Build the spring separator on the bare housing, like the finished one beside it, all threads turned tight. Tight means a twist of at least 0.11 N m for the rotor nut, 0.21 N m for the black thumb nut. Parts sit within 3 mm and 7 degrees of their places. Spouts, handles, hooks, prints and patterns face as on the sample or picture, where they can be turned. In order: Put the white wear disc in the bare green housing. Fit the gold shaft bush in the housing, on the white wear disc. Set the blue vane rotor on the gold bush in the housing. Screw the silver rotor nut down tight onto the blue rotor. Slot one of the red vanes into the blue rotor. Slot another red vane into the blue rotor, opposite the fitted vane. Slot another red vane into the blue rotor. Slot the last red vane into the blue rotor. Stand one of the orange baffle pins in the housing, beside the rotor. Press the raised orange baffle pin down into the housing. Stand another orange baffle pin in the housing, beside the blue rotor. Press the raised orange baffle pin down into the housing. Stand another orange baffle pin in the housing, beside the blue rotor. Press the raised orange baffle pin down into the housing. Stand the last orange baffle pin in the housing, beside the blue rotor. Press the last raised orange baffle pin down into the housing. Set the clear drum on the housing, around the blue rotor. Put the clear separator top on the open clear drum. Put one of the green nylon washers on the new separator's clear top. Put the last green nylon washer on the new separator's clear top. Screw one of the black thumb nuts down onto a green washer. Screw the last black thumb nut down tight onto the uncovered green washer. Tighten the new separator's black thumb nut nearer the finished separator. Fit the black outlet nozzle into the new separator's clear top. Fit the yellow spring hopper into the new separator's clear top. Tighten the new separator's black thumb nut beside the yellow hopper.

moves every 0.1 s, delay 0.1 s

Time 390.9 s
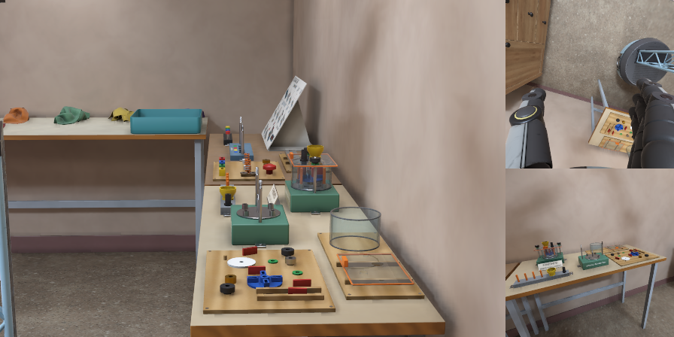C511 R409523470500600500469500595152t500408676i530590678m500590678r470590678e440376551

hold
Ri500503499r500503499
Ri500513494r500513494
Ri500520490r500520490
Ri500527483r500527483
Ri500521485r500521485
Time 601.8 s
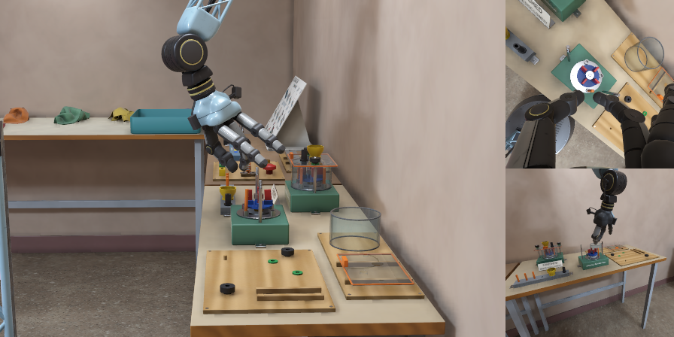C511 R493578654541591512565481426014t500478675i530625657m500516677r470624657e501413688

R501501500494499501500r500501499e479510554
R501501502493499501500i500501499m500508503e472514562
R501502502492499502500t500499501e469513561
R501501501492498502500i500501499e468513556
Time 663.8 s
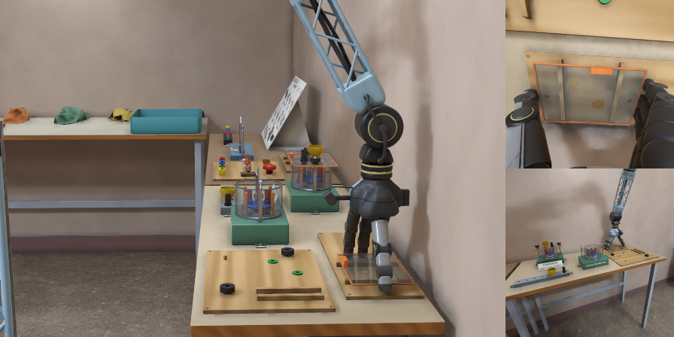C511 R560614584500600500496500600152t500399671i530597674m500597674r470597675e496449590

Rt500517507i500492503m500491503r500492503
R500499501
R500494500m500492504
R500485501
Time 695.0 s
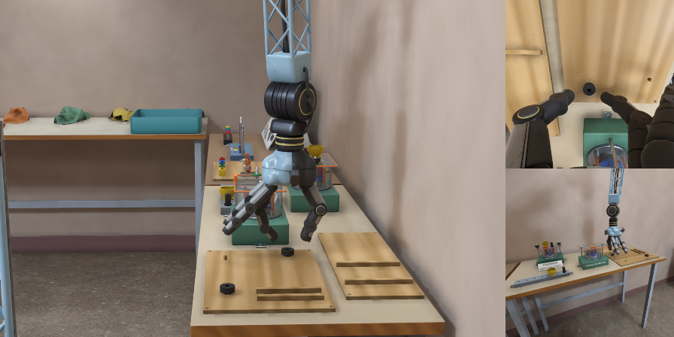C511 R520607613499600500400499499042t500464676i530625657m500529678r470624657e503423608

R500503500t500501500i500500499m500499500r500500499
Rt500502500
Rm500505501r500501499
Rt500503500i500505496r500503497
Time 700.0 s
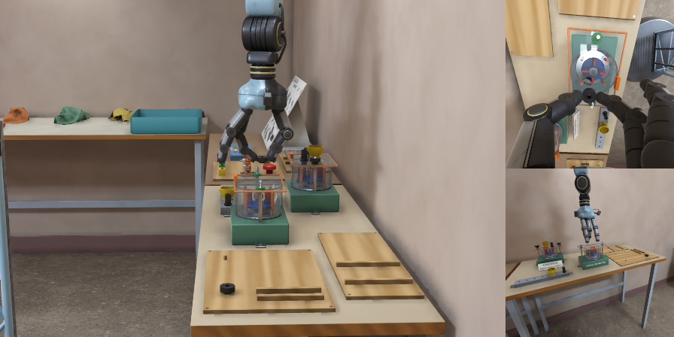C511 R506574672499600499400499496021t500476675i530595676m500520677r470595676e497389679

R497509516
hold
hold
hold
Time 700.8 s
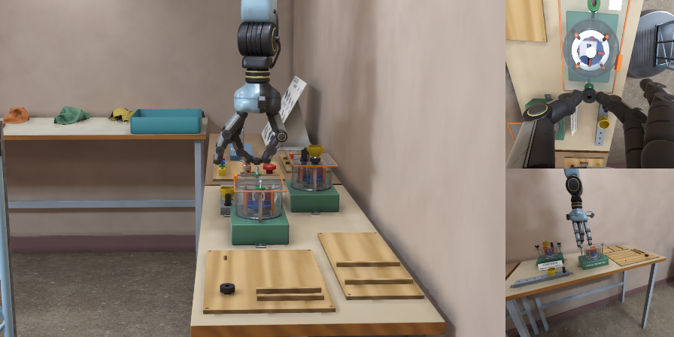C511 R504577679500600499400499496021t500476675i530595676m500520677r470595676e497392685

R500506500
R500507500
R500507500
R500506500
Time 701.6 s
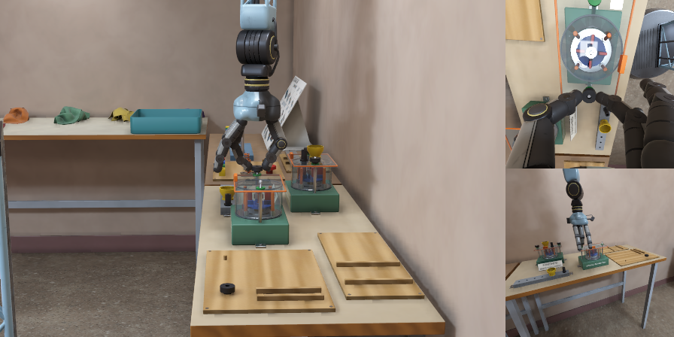C511 R504582679500600499400500496021t500476676i530595676m500520677r470595676e497397688

hold
R499500500500508500500t500509497m500488496
R499500500500518500500t500511496m500485494
R500500500500533500500m500484494
R500500500500546500500
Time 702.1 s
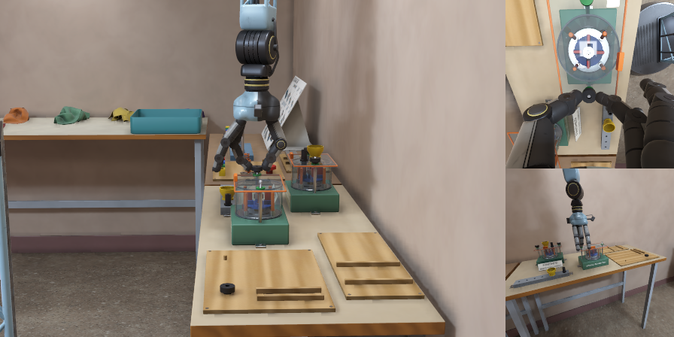C511 R504582679500600499401500513021t500476675i530595676m500520677r470595676e498397686

R500500501500553500500
R500500501500554500500
R500500501500554500500
R500500501500554500500
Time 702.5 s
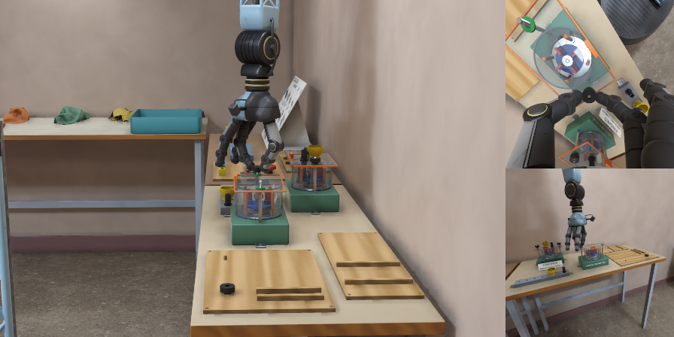C511 R504582679500600499437501578020t500476675i530595676m500519677r470595676e499396682

R500500500500554500500
R500500500500553499500
R500500500500553499500
R500500500500554500500
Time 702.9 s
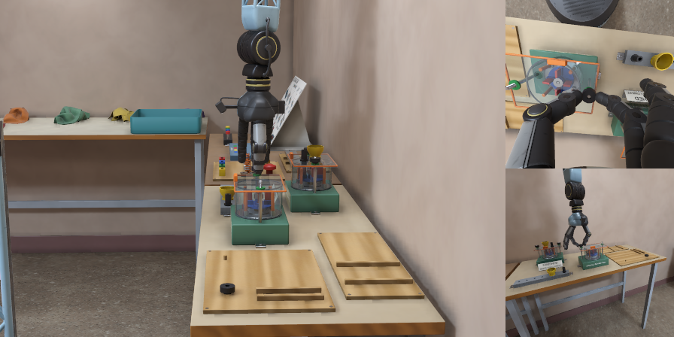C511 R505582679500600499511501599020t500476675i530595676m500519677r470595676e500396680

R501500500501554500500
R501500500501554500500
R500499500500553500500
R500500500500553500500
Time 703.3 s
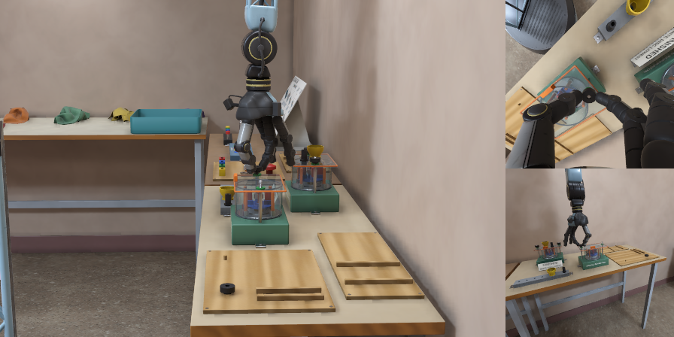C511 R505582679499600500578500562020t500476675i530595676m500519677r470595676e501396676

R500500500500554500500
R500500500500554499500
R500500500500554499500e504500485
R500500500500553500500
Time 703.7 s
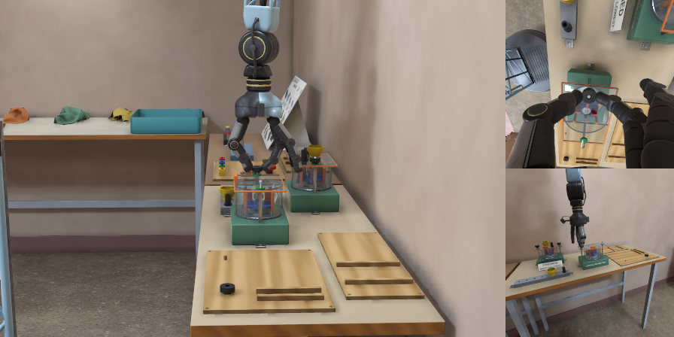C511 R505582679500600500599500489020t500476675i530595676m500519677r470595676e502397672

R500500500500553500500
R499500500500554499500e506502471
R499500500500554499500
R499500499501554500500e508507451
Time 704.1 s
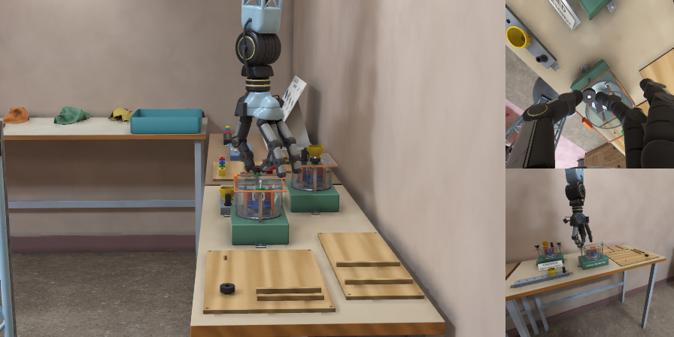C511 R505582679500600500563500422020t500476675i530595676m500520677r470595676e504398662

R499500500501553500500
R499500500500550500500
R499500500500532500500
hold
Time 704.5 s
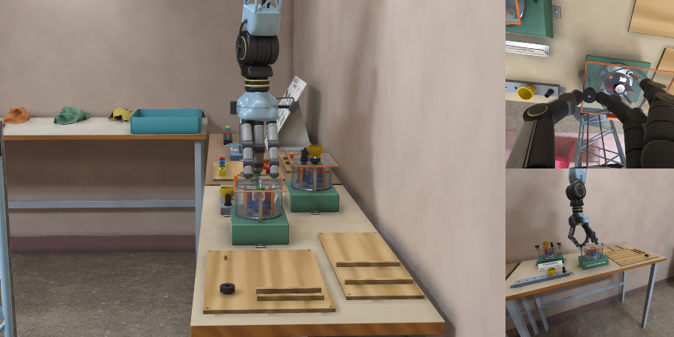C511 R505582679500600500494500400020t500476675i530595676m500520677r470595676e506401645

hold
hold
R500500500500499500500t500505498m500492497
R500499500499497500500t500501500m500499500
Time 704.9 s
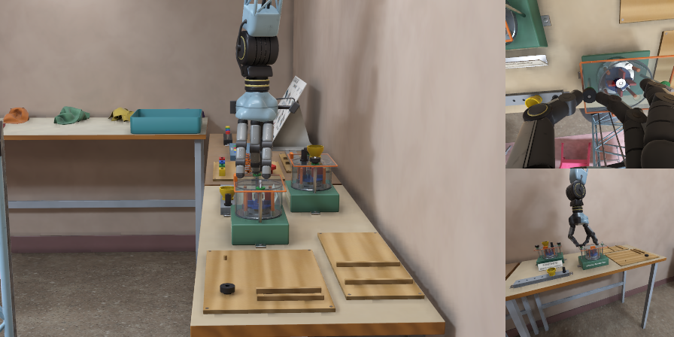C511 R505582679500600500490500400020t500476675i530595676m500520677r470595676e506402644

R500499500499493500500t500499500m500501500
R500499500500488500500
R500499500500478500500t500499500m500501500
R501498500500467500500t500499500
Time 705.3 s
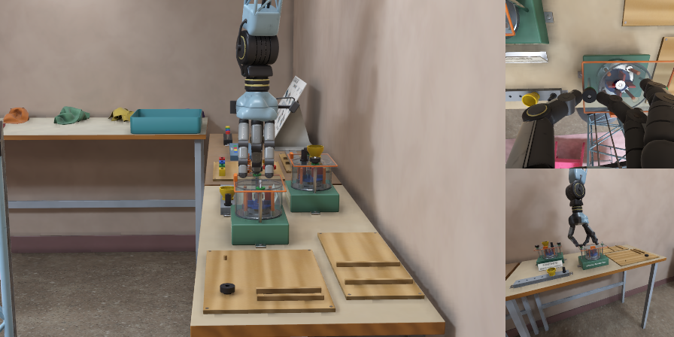C511 R505582679500600500503500400024t500474676i530595676m500522678r470595676e506400650

R501498500500456500500t500495500i500502499m500505500r500502499
R501499500500449500500t500494500i500514493m500507500r500514493
R501499500500446500500t500495500i500520489r500520489
R501499500500445501500t500498500i500519488m500503500r500516490
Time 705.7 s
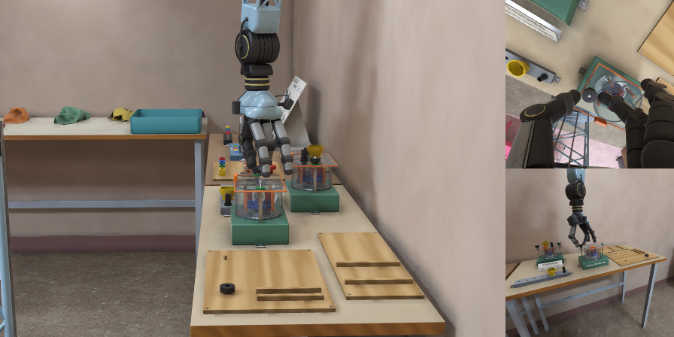C511 R505581679501600500563500423035t500469676i530603672m500527678r470603672e503397664

R500500500499446501500i500515489r500515489
R500500501499446500500i500510492r500511491
R500500501500446500500i500507495r500508494
R500500499500446500500r500505496
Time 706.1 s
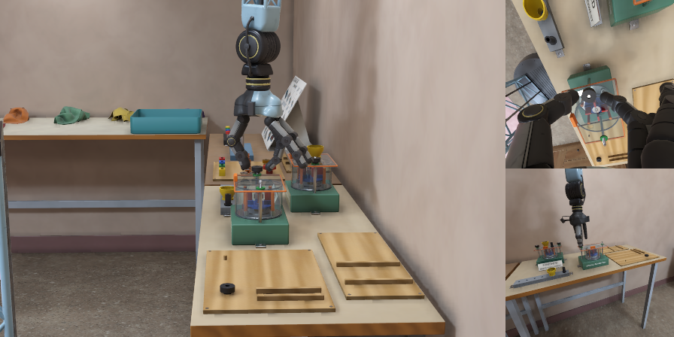C511 R505581679500600500600500491037t500468676i530622659m500529678r470621660e502396673

R500500500500446500500i500501499
R499500501500446500500i500501499
R499500501500447500500
R499500500500447501500
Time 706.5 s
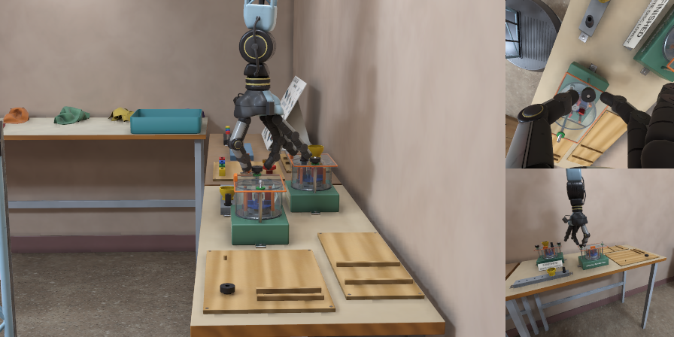C511 R505581679500600500576499565037t500468676i530623659m500529678r470624657e501396676

R500500500500446501500
R500500501500446500500
R499500501500446500500
R499500500500446500500
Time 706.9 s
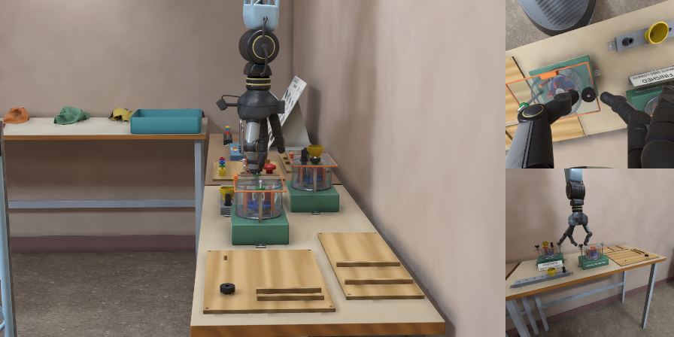C511 R505581679500600501508499600037t500468676i530623658m500529678r470624657e500396679

R499500499500446500500
R499500499500447500500
R499500500500447500500e498500506
R500500500500446500500
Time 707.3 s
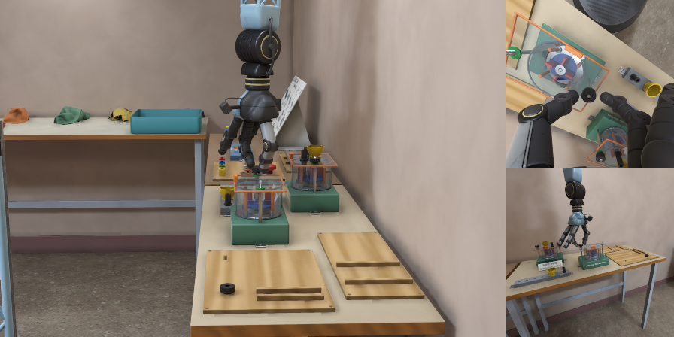C511 R504581679500600500435499576037t500468676i530623658m500529678r470624657e499396681

R500500499500445500500
R500500499500446500500
R499501499500447500500
R500502500500448500500
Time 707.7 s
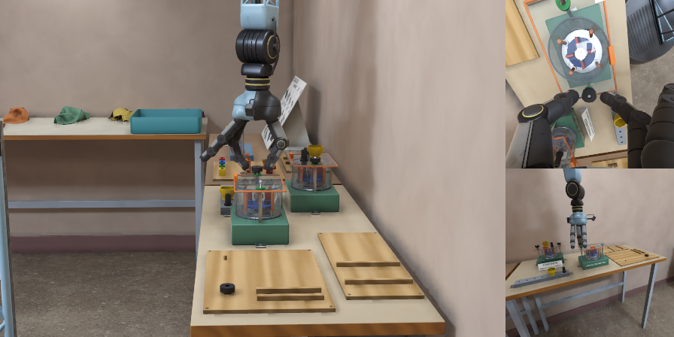C511 R504581679499600500400500507037t500468676i530623658m500529678r470624657e498396685

R500501499500457500500
R500501500500469500500e495502515
R500500500500484500500
hold
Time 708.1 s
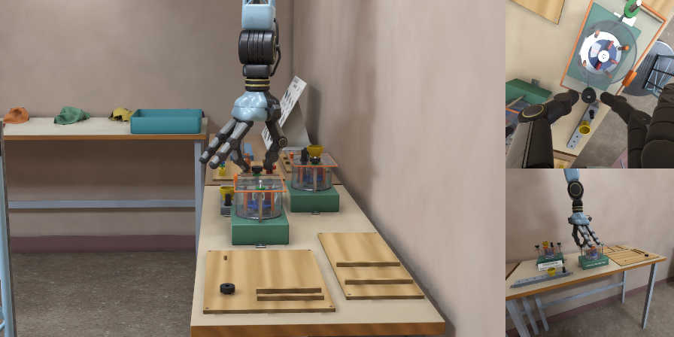C511 R504582679500600500412499452037t500468676i530623658m500529678r470624657e497397691

hold
hold
Rt500501500m500499500
Rt500505500m500495500
R500501499500501500500
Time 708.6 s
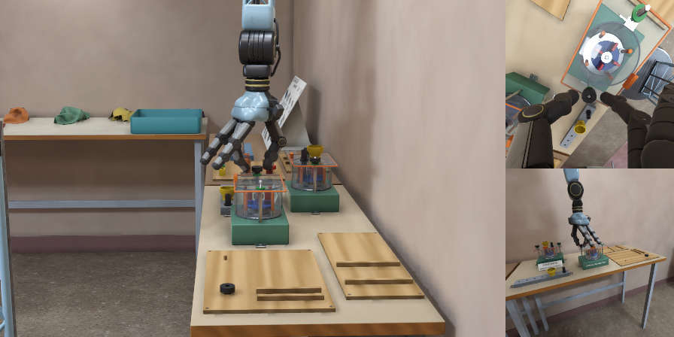C511 R504582679500600500413499451035t500470676i530623658m500528678r470624657e496397691

R500501499500502500500t500505500m500496500
R500501500500502500500t500505500m500496500
R500500500500504500500t500505500m500496500
R499500500500509500500t500501500i500501499m500498500
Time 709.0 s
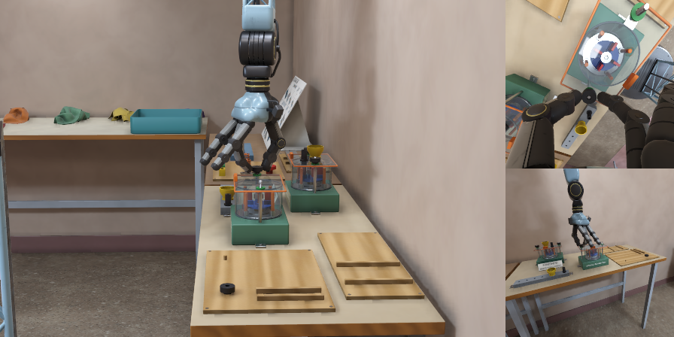C511 R504582678500600500411499455024t500475676i530623658m500522678r470624657e497398690

R499500500500515500500t500504499i500499501m500494498r500496503
R499500500500527500500t500507497i500495504m500489496r500493506
R500500500500538500500t500511496i500492507m500485494r500492506
R500500500500547500500i500492506r500492506
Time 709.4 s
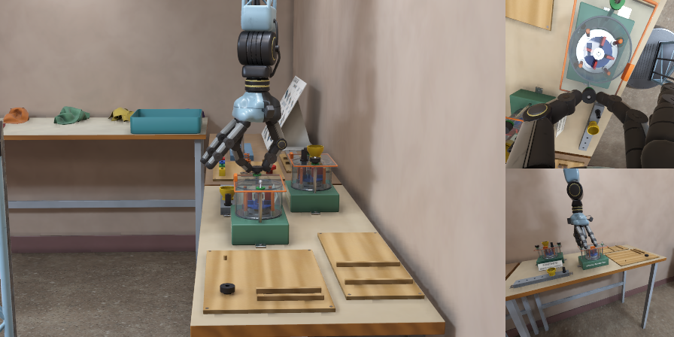C511 R504582679500600500401500490022t500475676i530618662m500520677r470618662e498397687

R500500501500553500500t500512496i500492506m500485495r500492506
R500500501500555500500i500492506r500492505
R500499501500555500500i500492505r500492505
R500499501500555500500r500492505
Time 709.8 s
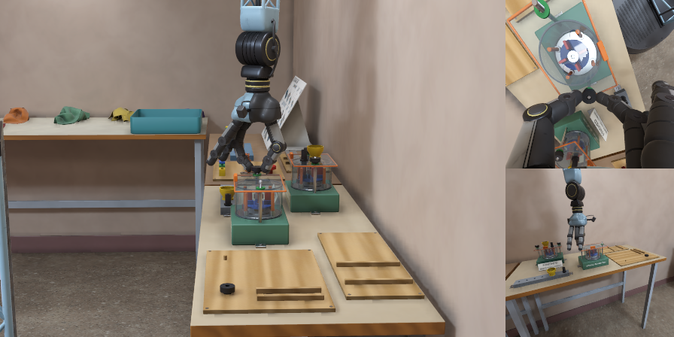C511 R504582679500600500422500563021t500476675i530609670m500520677r470608669e500397682

R500500500500556500500r500492505
R500500500500555500500i500495503r500492504
R500499500500555500500i500494503r500492504
R500499500500555500500r500493503
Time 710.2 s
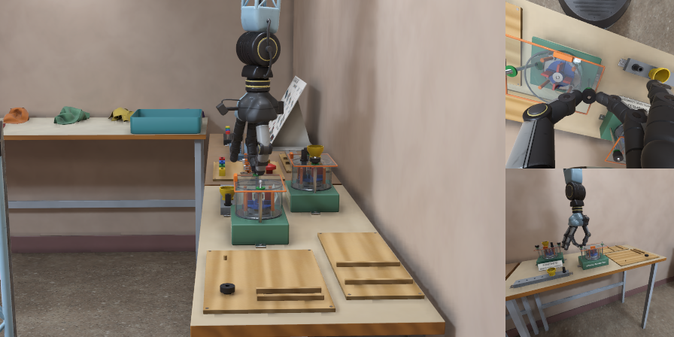C511 R505582679500600500492500600021t500476675i530602673m500520677r470599674e500397679

R500499500500555500500
R500499500500555500500i500496501
R501499500500555500500
R501499500500555500500i500496502
